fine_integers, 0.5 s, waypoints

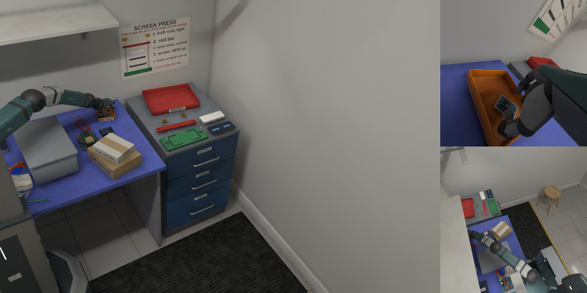R 503 -666 22, 21 -10 -97, 37 -92 17, 22, tips 17 21 106, 17 73 107, 6 43 73. Base. Camera -1228 -138 1343, 59 -47 -66, -55 -83 9
50323,-66616,2194,29361,5869,2779,2244,1698,2070,10635,1654,7290,10740,623,4337,7329,0,0,0

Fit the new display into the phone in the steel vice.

38147,-60701,3835,30839,-243,5838,2276,1689,2048,10687,1640,7296,10732,624,4343,7357,0,0,-4
